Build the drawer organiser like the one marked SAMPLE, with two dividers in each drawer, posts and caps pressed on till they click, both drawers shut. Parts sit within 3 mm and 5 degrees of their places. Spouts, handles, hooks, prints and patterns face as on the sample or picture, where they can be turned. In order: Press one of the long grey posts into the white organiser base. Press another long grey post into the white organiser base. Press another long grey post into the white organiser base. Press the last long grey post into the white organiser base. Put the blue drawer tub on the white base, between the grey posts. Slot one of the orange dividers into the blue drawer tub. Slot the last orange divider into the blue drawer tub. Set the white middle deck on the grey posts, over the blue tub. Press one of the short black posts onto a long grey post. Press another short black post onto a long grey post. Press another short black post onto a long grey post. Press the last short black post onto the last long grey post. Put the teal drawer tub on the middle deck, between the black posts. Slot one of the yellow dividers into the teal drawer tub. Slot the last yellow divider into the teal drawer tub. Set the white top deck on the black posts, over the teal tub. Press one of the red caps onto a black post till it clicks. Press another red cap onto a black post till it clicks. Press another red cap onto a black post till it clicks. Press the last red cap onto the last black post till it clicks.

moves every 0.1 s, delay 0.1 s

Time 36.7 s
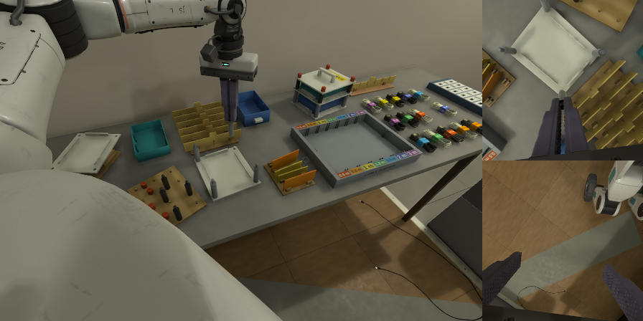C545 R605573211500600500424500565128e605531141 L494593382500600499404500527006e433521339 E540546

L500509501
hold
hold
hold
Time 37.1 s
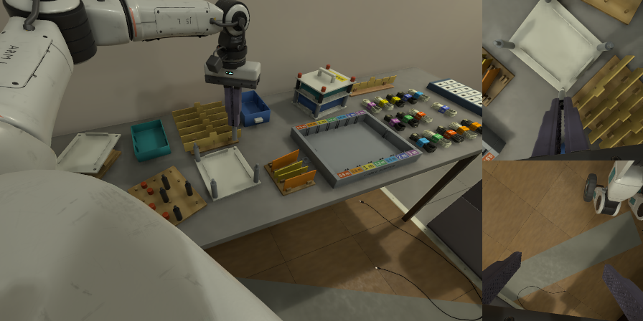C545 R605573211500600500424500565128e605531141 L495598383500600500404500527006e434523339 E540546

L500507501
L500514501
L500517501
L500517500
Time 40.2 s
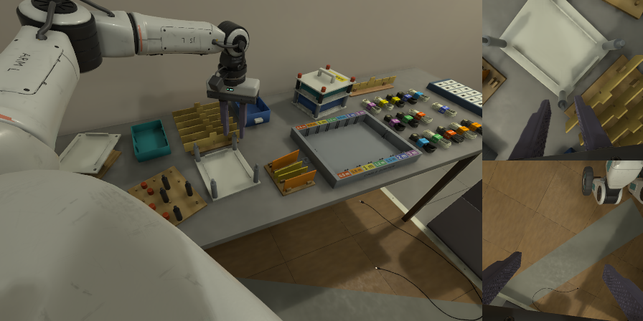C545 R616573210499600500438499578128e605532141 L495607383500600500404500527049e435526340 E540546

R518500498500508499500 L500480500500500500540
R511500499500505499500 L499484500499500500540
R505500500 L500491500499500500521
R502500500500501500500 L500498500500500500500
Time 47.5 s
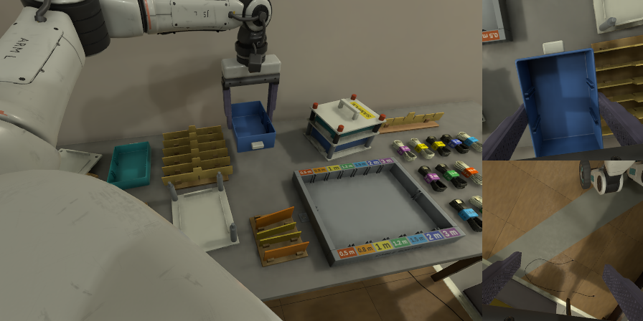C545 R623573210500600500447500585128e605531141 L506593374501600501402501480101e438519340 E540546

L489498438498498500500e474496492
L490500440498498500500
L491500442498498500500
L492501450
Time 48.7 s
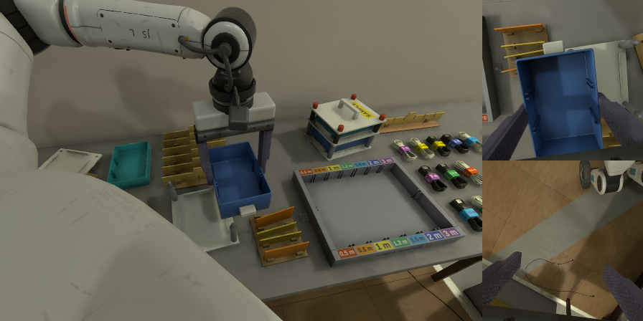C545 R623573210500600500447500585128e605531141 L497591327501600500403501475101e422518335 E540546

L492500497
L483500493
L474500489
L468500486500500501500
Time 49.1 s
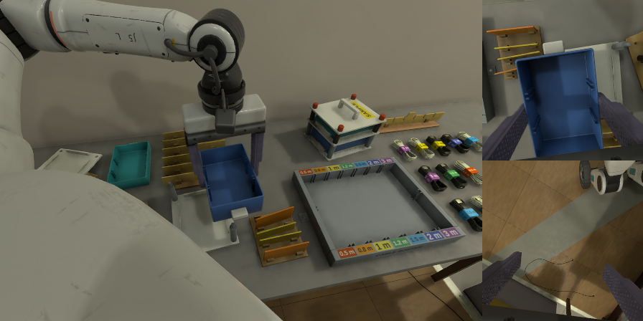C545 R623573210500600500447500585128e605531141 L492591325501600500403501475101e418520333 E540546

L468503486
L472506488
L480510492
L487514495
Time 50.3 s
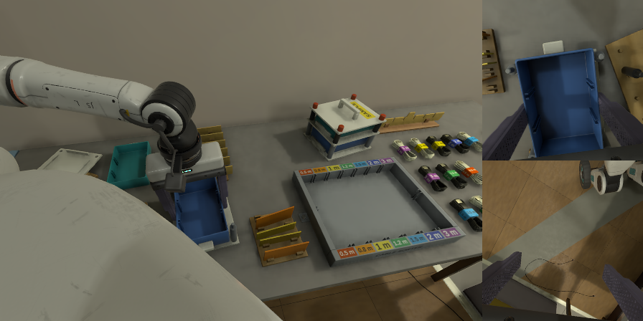C545 R623573210500600500447500585128e605531141 L477612319503600501403503475101e400533324 E540546

L499508501
L498502501
L499501501500500501500
L500501501499500503500
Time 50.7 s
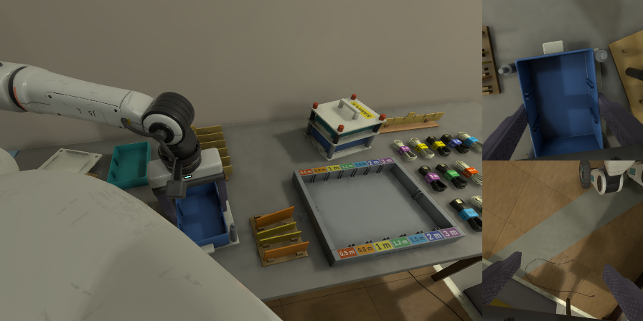C545 R623573210500600500447500585128e605531141 L476615319504600501403504474101e400534324 E540546

L501502501499500503500
hold
L500501500
hold
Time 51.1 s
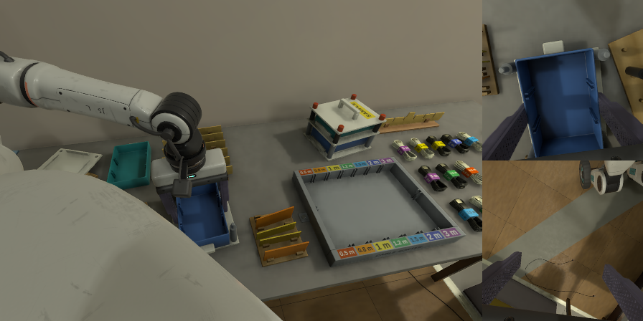C545 R623573210500600500447500585128e605531141 L477616319500600500403500474101e403533326 E540546

hold
L500501500500500500517
hold
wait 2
L500499500
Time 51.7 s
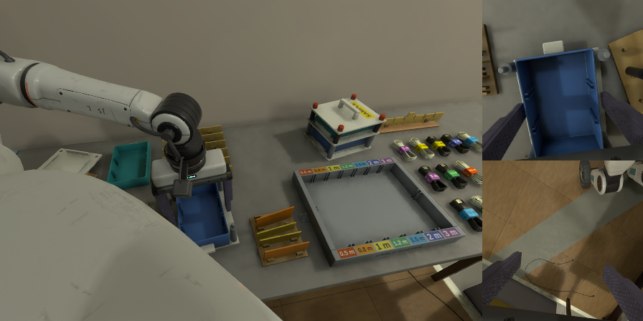C545 R623573210500600500447500585128e605531141 L477616319500600500403500474118e403533326 E540546

L500493500
L500485500500500500495
L500479500
L500476500
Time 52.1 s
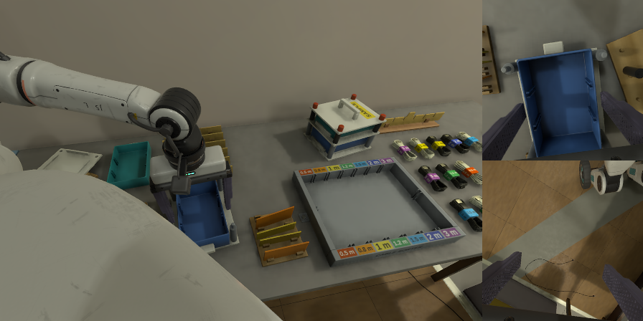C545 R623573210500600500447500585128e605531141 L477613319500600500403500474118e402533325 E540546

L500480500500500500495
L500487500
L500494500500500500495
hold
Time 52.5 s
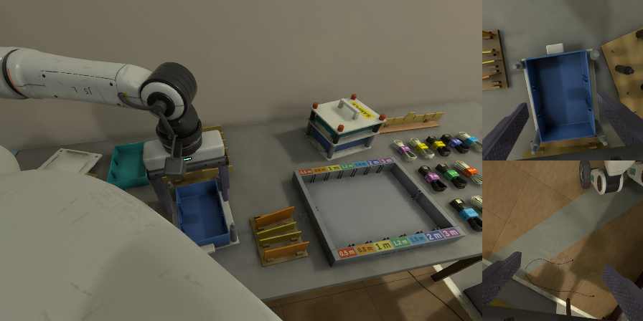C545 R623573210500600500447500585128e605531141 L476605319501600500403501474108e401532325 E540546

L500500499500500500495
hold
L500500500500500500495
hold
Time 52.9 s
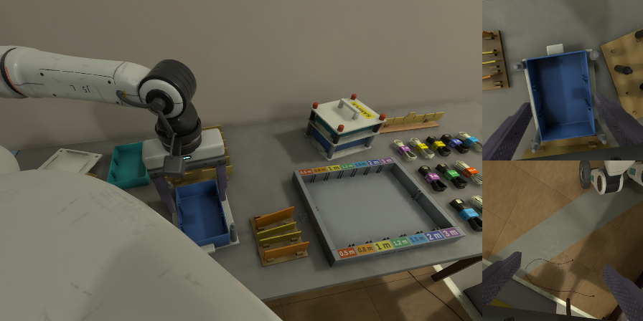C545 R623573210500600500447500585128e605531141 L476604319501600500403501474098e401532324 E540546

L500500500500500500495
hold
L500500500500500500495
hold
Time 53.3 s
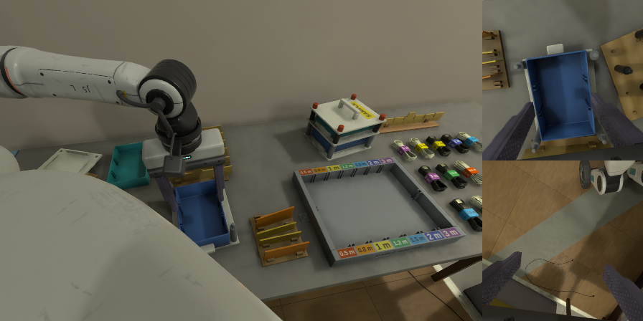C545 R623573210500600500447500585128e605531141 L476604319501600500403501474088e401532324 E540546

L500500500500500500495
hold
L500500500500500500495 B499500502
B498500510
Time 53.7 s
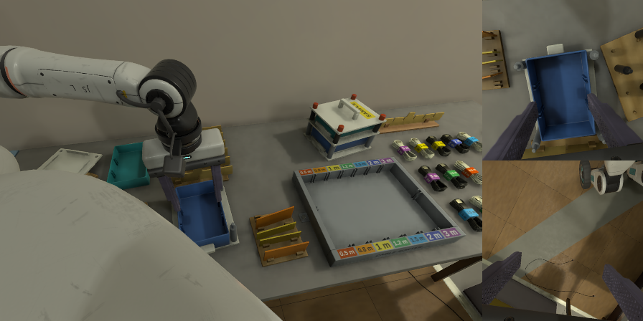C545 R623573210500600500447500585128e605531141 L476604319501600500403501474078e401532324 E540546

L500500500500500500495 B496500523
L499500500 B493500536
R500500501 L498500500500500500495 B491500549
B489499559
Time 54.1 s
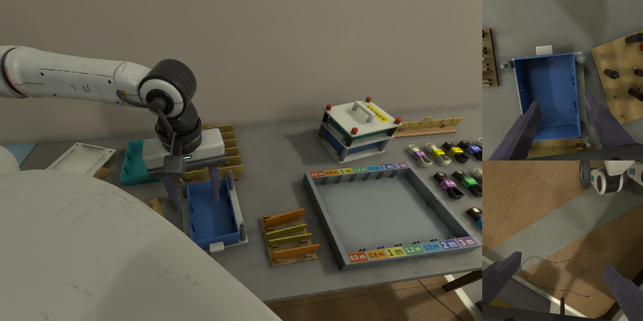C545 R623573210500600500447500585128e605531141 L476604319501600500403501474068e401532324 E540546

R500500501 L500500500500500500495 B488499566
L500500500 B487499569
L500500500500500500495 B487499570
B487499569
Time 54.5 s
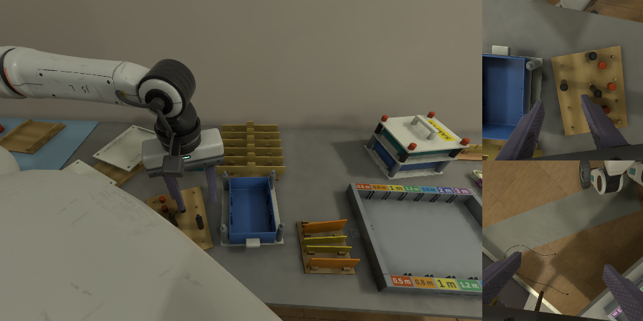C545 R623573210500600500447500585128e605531142 L476604319501600500403501474058e401532324 E540546

R500500500 L500500500500500500495 B488500564
B490500556
L500501500500500501495 B492499546
B494499533
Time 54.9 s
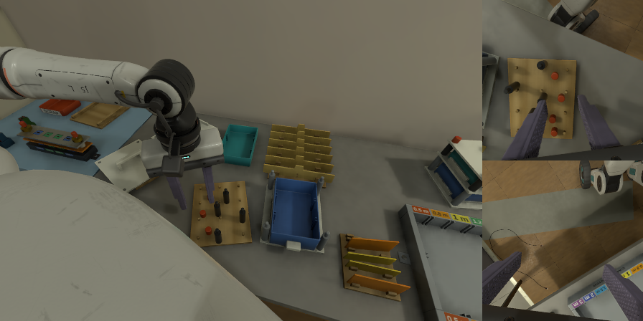C545 R623573210500600499447500585128e606531142 L476604319501600500403501474048e401532324 E540546

R500500499 L501500500500500500495 B496500519
R500500499 B498500507
R500500499 L501500500500500500495
hold
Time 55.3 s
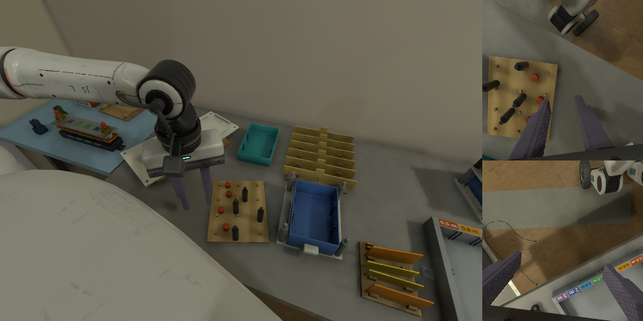C545 R623573210500600500447500585128e606531141 L476604319501600500403501474038e401532324 E540546

L500500500500500500495
hold
L500500500500500500495
hold
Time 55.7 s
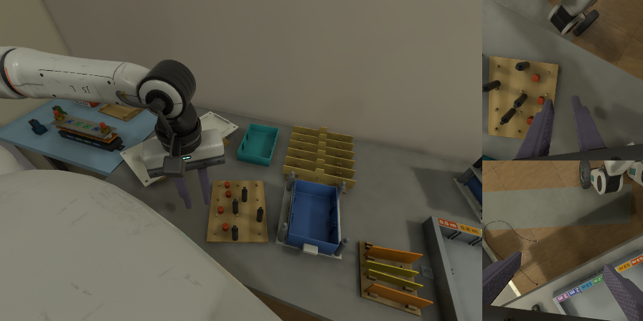C545 R623573210500600500447500585128e605531141 L476604319501600500403501474028e401532324 E540546

L500500500500500500495
hold
L500500500500500500496
E496502
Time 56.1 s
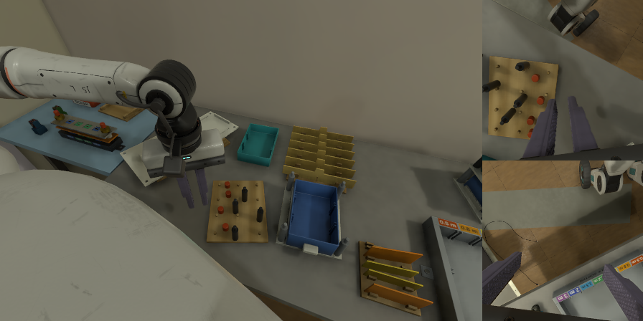C545 R623573210500600500447500585128e605531141 L476604319501600500403501474018e401532324 E540546

E480510
E461520
E452524
E463519
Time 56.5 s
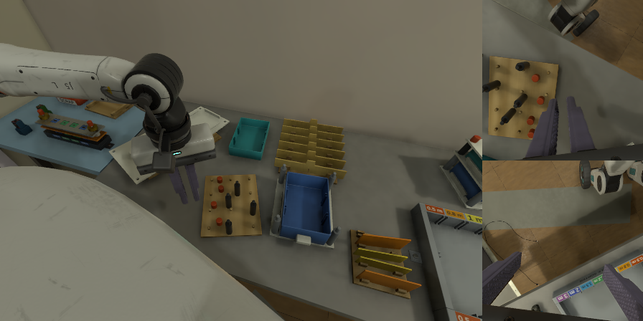C547 R624572219500600500441500581128e611530149 L470603318501600500406501467014e394532318 E536548

hold
hold
hold
hold
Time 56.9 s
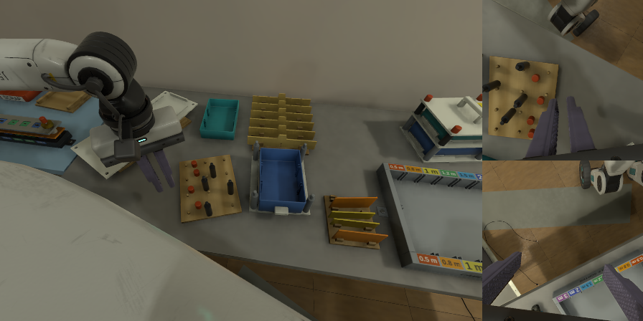C551 R624571236500600500432500573128e621529165 L459602314501600500410501456014e384530305 E529552

hold
hold
L507497498500498500500
L517494496500495500500
L531494493500491500500
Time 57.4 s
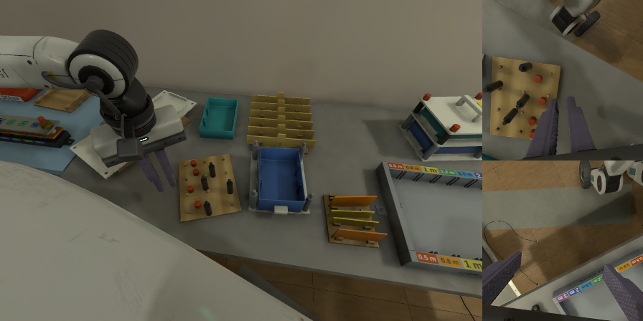C551 R624571236500600500431500573128e621529166 L461601314501600500412501453014e385530305 E529552

L543495491500488500500
L552497489500486500500e558477540
L557498487500484500500e566477536
L559499486500483499500
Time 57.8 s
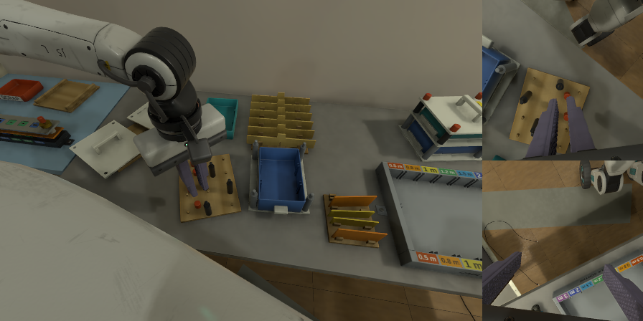C551 R624571236500600500431500573128e621529166 L481599309500600501422500437014e404521321 E529552

L560499487500483499500
L559500487499483499500
L559500487499483499500e566493505
L559500487500484499500
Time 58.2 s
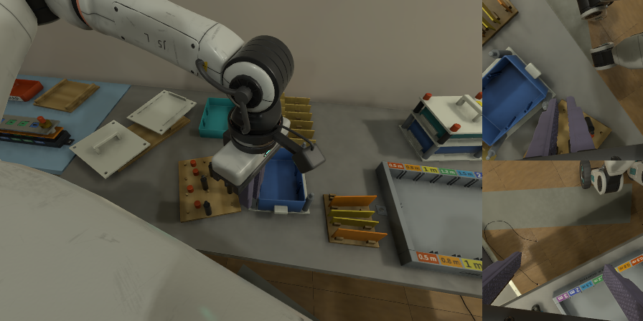C551 R624571236500600500431500573128e621529166 L507599303499600500441499419014e436515331 E529552

L560500488500484499500
L560500488500483499500
L559501488500483499500
L557503488500484498500
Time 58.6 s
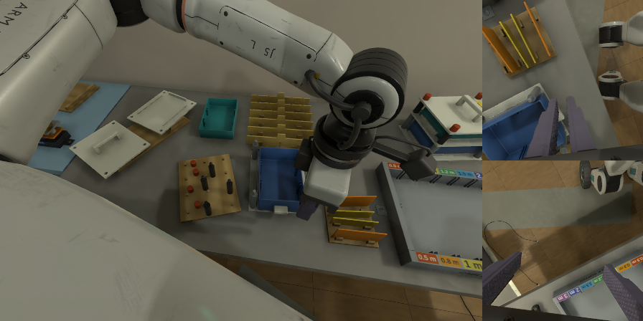C551 R624571236500600500431500573128e621529166 L534599297499600500463499407014e465515328 E529552

L554504489501485498500
L545506492501487499500
L534508494500490499500
L521510498500494499500
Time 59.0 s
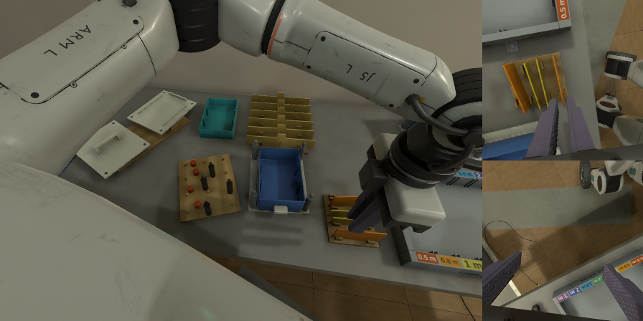C551 R624571236500600500431500573128e621529166 L553601292499600500482500402014e486518319 E529552

L510510501
L503506501500499499500
L500502501
hold
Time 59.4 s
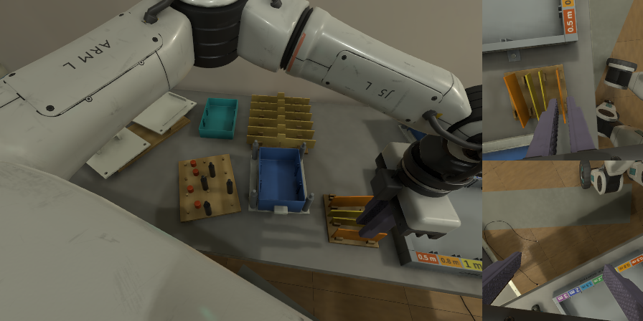C551 R624571236500600500431500573128e621529166 L559605291500600500488499401014e491521316 E529552

L500500501
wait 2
L503505501
L505510500
L504515500
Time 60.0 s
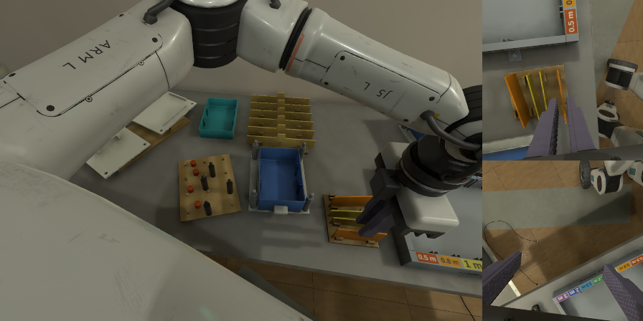C551 R624571236500600500431500573128e621529166 L560605291500600500488500401014e491522316 E529552

L502517500
L501515500
L500510500e501500499
Le501498499
